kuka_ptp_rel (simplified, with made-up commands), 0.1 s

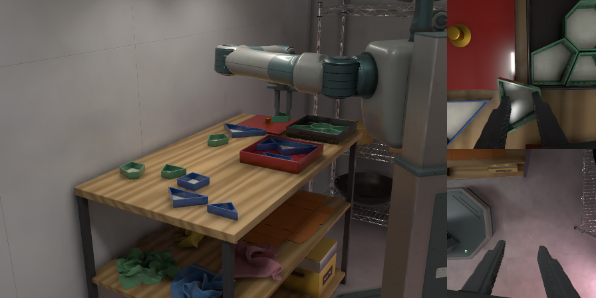R joints 125 65 -109 133 -71 90 32, 421 -320 227, 0 0 -100, 55 -84 0, 52. L joints 92 38 -95 98 -93 82 21, 656 197 95, 10 -3 -99, -62 -78 -4, 35. Torso joints 630. Base. Camera -1235 878 637, 92 -21 -33, -22 -97 -1

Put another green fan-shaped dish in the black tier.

L: PTP_REL {A1 -0.32, A2 -2.99, A3 0.19, A4 -2.87, A5 -0.04, A6 -0.01, A7 -1.01}
L: GRIP(42.5)
